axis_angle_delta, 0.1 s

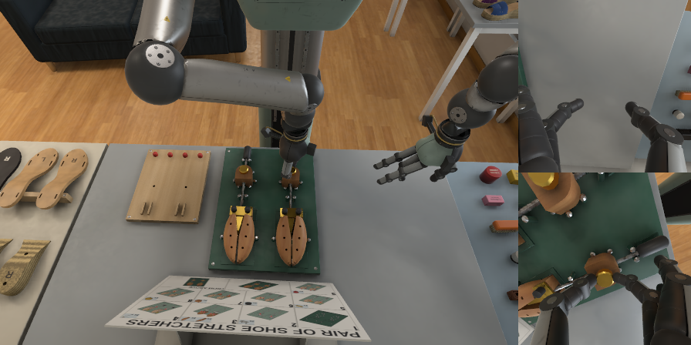R 309 8 63, -1 0 -100, -93 38 0, 21, tips 0 -20 144, 23 78 145, 0 19 145, -23 86 142. L 373 325 137, 0 0 -100, -2 100 0, 62, tips 0 41 145, 23 -102 129, 0 -39 146, -23 -102 129. Base. Camera 814 -42 775, -57 -5 -82, -5 100 -2

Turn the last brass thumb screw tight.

right position: 0.0 0.0 0.0; rotation: 0.00 -0.01 -1.00 26.5; gripper: 0.6; thumb: 0.0 2.4 -1.2; index: 0.0 0.0 0.0; middle: 0.0 -3.6 -2.0; ring: 0.0 0.0 0.0
left position: 0.0 0.0 0.0; gripper: 6.3; thumb: 0.0 0.0 0.0; index: 0.0 0.0 0.0; middle: 0.0 0.0 0.0; ring: 0.0 0.0 0.0
base: 0.0 0.0 0.0
